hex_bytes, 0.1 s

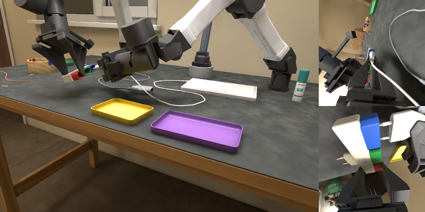R -236 141 608, 24 86 -45, 94 -32 -11, 46. L -158 124 673, -85 26 46, 29 96 0, 12. Camera 206, 1 36 93, 100 -4 0

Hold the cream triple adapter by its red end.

80080080080080080085D7EF7FE823800800800F85
